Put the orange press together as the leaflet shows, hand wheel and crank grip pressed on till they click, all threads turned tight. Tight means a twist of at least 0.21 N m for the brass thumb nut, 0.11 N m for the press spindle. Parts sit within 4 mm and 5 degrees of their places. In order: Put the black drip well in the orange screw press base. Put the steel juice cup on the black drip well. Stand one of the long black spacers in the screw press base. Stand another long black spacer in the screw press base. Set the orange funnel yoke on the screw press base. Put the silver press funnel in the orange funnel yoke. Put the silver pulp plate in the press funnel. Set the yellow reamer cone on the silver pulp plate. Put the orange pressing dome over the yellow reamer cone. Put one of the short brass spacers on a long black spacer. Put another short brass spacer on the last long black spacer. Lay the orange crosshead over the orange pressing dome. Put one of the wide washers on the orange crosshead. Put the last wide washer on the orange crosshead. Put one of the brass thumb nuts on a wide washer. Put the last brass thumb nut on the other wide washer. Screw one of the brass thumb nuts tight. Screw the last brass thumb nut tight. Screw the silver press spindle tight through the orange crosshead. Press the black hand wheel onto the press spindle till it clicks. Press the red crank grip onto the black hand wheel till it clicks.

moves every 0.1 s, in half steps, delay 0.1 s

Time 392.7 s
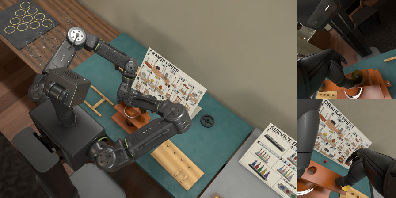C559 R515844449500600500579500561033t517507604i513568605m506536562r492534555l482533550e537761382 L482844459500600500538500592034t509494604i513432605m505464562r491466556l482468550e424770490

R527502488 L467502487t506492500
R524502478t494505500 L466502499t507494501
R518502470t493501500 L467502509t507498501
R509502467t492498500 L471502519t507501501
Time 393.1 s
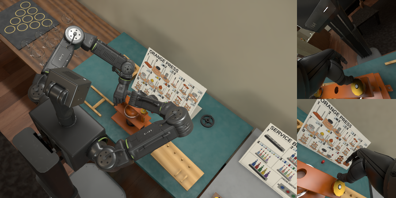C559 R520844449500600500579500561022t517517604i513568605m506536562r492534555l482533550e538761379 L478844457501600500539500592023t511483604i513432605m505464562r491466556l482468550e421769491

R499504466t493494500 L478504524t506504501e504516502
R493504470t494492500 L488502529t503506500
Rt497490500 L498502528t500507500
Rt499489500 L508502527t499508500
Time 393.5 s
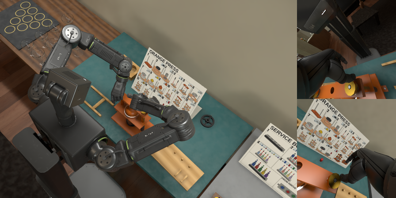C559 R520844444500600500579500561022t509517604i513568605m506536562r492534555l482533550e540761375 L475844461500600500538500592022t517483604i513432605m505464562r491466556l482468550e417769492

Rt501491500 L516502523t497510500
Rt502495500 L524504518t495512500
Rt503497500 L529504510t493513500
Rt504498501 L526504502t491510500
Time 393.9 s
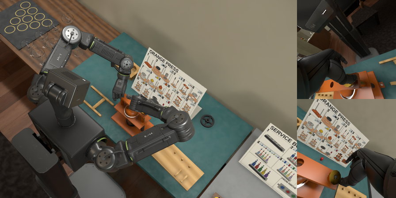C559 R520844444500600500579500561032t508508604i513568605m506536562r492534555l482533550e540761375 L477844465500600500538500593030t518490604i513432605m505464562r491466556l482468550e418770492

Rt505499501 Lt491505500
Rt506501501 Lt495501500
Rt506502500 Lt499496500
Lt502494500
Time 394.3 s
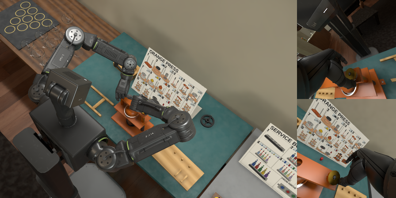C559 R520844443500600500579500561033t510507605i513568605m506536562r492534555l482533550e540761375 L480844465500600500538500592036t510497604i513432605m505464562r491466556l482468550e421770491

Rt506502500 Lt503494500
Lt503494500
Lt503494500
R494502495t505501500 L494500499t503493500
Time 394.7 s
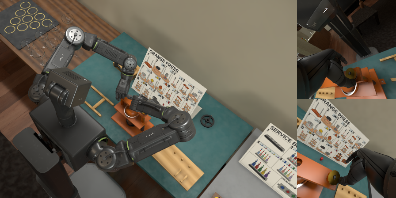C559 R521844443500600500579500561031t512509604i513568605m506536562r492534555l482533550e541761375 L480844465500600500538500592033t511494604i513432605m505464562r491466556l482468550e421771491

R488502483t506502500 L497498506t503493500
R480502476e499508508 L499498512t503492500
R468502477e495504516 L499498516t504492500
R457502488 L501500516
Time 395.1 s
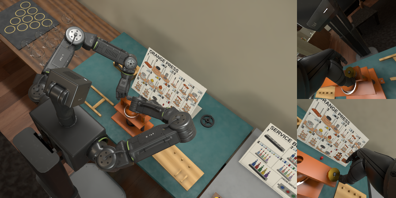C559 R520844442500600500579500561025t514514604i513568605m506536562r492534555l482533550e541761374 L481844466500600500538500592029t512490604i513432605m505464562r491466556l482468550e421771491

R452502500t503495501
R453502510t503495501 Lt500500501
R462502507 Lt498504500
R472502500t499500500
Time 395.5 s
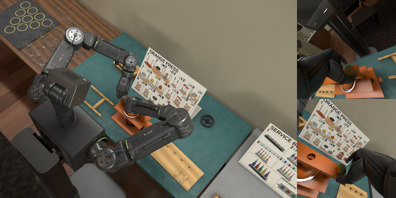C559 R513844441500600500579500561031t516509605i513568605m506536562r492534555l482533550e539761378 L481844468500600500538500592026t515486605i513432605m505464562r491466556l482468550e421771491

Rt497501499
hold
L496500496
Rt499500500
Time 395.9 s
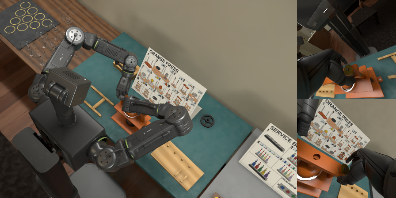C559 R511844442500600500579500561030t514510604i513568605m506536562r492534555l482533550e538761380 L481844468500600500538500592029t513489604i513432605m505464562r491466556l482468550e421771491

Rt499500500
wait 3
L498500498
R494502497
hold
hold
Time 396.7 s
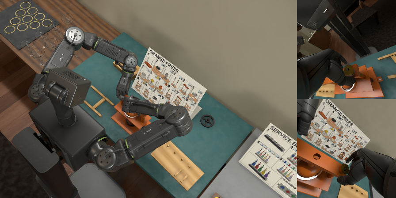C559 R511844441500600500579500561030t513510604i513568605m506536562r492534555l482533550e538761380 L481844468500600500538500592029t513490604i513432605m505464562r491466556l482468550e421771491

hold
R496504496500494500500t500501500i500499500 L496502498500494500500t500498500i500501500
R496504496500484500500t500505500i500495500 L496504498500484500500t500495500i500505500
R496506496500458500500 L496504498500458500500t500495500e502514502
R496504496500430500500t500505500i500495500e527516443 L498504496500430502500t500495500i500505500
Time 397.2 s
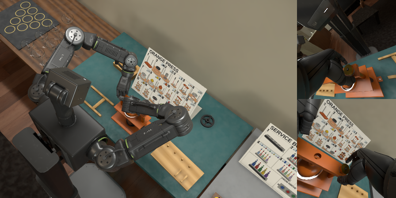C559 R511844441500600500578500563028t513511604i513567605m506536562r492534555l482533550e538761380 L481844468500600500536500593027t513488604i513433605m505464562r491466556l482468550e421771492

R496502496500400500500t500501500i500499500e541534412 L498502498502400502500r500500499e446530521
R497502494500380500500t500505500i501495500m500500499r500500499e542540400 L498500498502378500500t500492499i501508499m500500498r500500498l501499498
R496502494500368500500t500501500i500499500m500501500r500501500e538548402 L496500498500368500500t499499500i500501500m500499500r500501500l501500500
R495504492500364502500t500503500i500497500e526542426 L496500498500364498500r500500501e425504512
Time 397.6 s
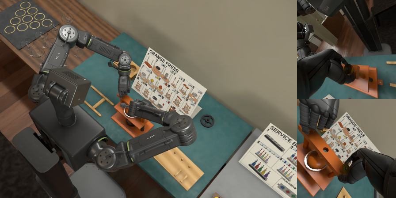C559 R511845441500600499544501590021t513516604i513562605m506536562r492534555l482533550e543763369 L481845468499600501493499600018t513482604i513439605m505464562r491466555l482467550e411771494

R491504493500370504500t499500500i500501500m500500501r500500501e511516463 L496500498498372498500t500503501m500500501l500500501
R494500497502382504500e503510490 L498500496500384498500i499499500e462484501
R492498501506396503500i502495500e505530508 L497498494500396498500t500501500i500499500
R490498501506414503500i502490500e509554511 L495498490500414498500e517452487
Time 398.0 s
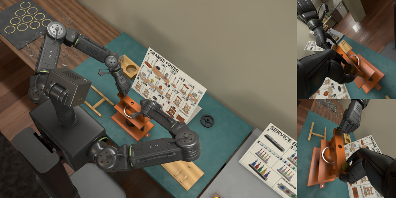C559 R511845441501600496477504597023t512517604i511569605m506537563r492534556l482533550e546767357 L482845469499600501432499573020t512483605i513439605m506463562r491466556l482467550e398767495

R486498497504430504500i503488500 L495500486500430498500e544438478
R483498491502440504500i503488499 L490502483498444500500e552450477
R479496488502444502500i503488499 L484504477498450502500e545476486
R477496484500446502500i504488498 L484504479500452502500e522514504
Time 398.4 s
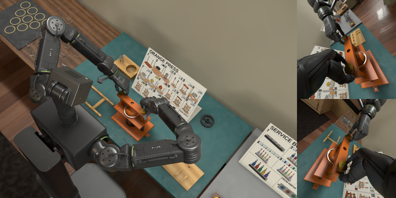C559 R513845443501600499442501581022t512517604i511567606m506536563r492534556l482533550e548772356 L482845469499600499408499540020t512483605i513438605m506464562r491466556l482467550e400754491

R472496482498440502500i504487498 L487502483502444500500e489576531
R470496482496414500500i504486498 L487502489502418498500e479614540
R470496478496386500500i504486498 L487500489504392498500e511604529
R470498473496364502500i504487498e478552616 L491498493504370498500i500501500e548580518
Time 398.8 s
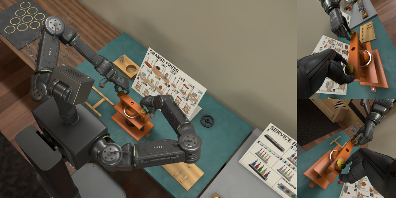C559 R514845445502600501422501562020t512517604i511564606m506536563r492534556l482533550e548777358 L482845469498600499401498512021t512484605i513438605m506464562r491466556l482467550e395760494

R467498465494352504500e467536633 L495496490506360497500e587552507
R499492488506522497500i503494499e497512516 L488494475502536498500t502500500e520482494
Ri502495499 Lt501500500
R524498520506586499500t502502500i501499500 L503502494
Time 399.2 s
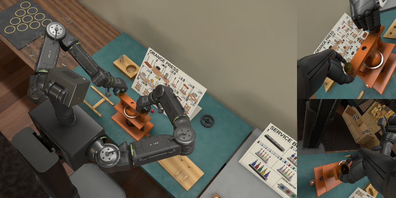C559 R510844441503600501400503508017t511515604i515554604m506536563r492534556l482533550e546781368 L480844468498600499411498455022t512483604i512434605m506464562r491466556l482467550e400769496

Rt501501500i499497499 Li502508500
Li502508500
Ri499497499 Lt500501500i500501500
R497500494500502500500t500498500i499503500 L497502492t500502500i500499500
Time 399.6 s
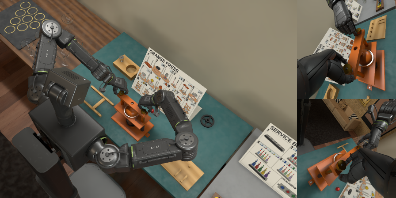C559 R513844444503600502410502543017t512517604i515557605m506536563r492534556l482533550e547779362 L480844468498600499400498495020t513483604i513438605m506464562r491466556l482467550e394765495

R495500492i499504500 L497502494500502500500i500498500e518508502
R493500493498500502500i499505500 L500502498500502498500i500498500e518514502
R491502493498500504500i499505501 L502504502500500496500e514520505
R491502493 L502504502500500496500e512518505
